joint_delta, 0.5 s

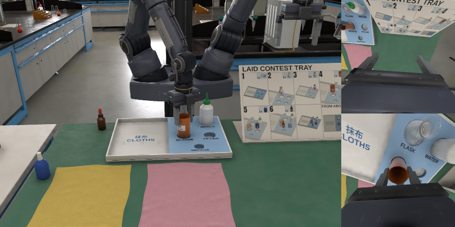R joints -35 51 -7 108 -22 33 19, 388 -5 891, 0 0 -100, -51 86 0, 50. L joints 5 11 -4 80 -19 85 -7, 437 361 1187, 0 0 -100, 0 100 0, 110. Torso joints 577. Base. Camera 1477 -69 1404, -91 1 -41, 2 100 -2

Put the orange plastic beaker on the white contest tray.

R504530494495495474504497 B500500500
